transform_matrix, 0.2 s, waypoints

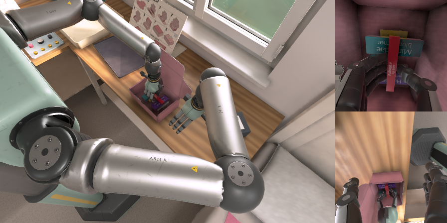R 483 -264 980, -2 21 -98, -100 0 2, 126, tips 0 -76 145, 23 74 147, 0 74 147, -23 74 147. L 516 -14 840, 0 0 -100, 100 -1 0, 17, tips 0 19 145, 23 -15 147, 0 -15 146, -23 -15 147. Base. Camera 148 -462 1696, 36 33 -87, 72 -69 3
right matrix: -0.002 -1.000 -0.019 0.483 -0.978 -0.002 0.210 -0.264 -0.210 0.019 -0.978 0.980; gripper: 0.126; thumb: 0.000 -0.076 0.145; index: 0.023 0.074 0.147; middle: 0.000 0.074 0.147; ring: -0.023 0.074 0.147
left matrix: 0.007 1.000 0.001 0.516 1.000 -0.007 -0.002 -0.014 -0.002 0.001 -1.000 0.840; gripper: 0.017; thumb: 0.000 0.019 0.145; index: 0.023 -0.015 0.147; middle: 0.000 -0.015 0.146; ring: -0.023 -0.015 0.147
base: 0.000 0.000 0.000

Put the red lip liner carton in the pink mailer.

right matrix: -0.002 -1.000 -0.018 0.483 -0.978 -0.002 0.209 -0.265 -0.209 0.018 -0.978 0.980; middle: 0.000 0.073 0.147
left gripper: 0.023; thumb: 0.000 0.023 0.145; index: 0.023 -0.019 0.147; middle: 0.000 -0.019 0.146; ring: -0.023 -0.019 0.147
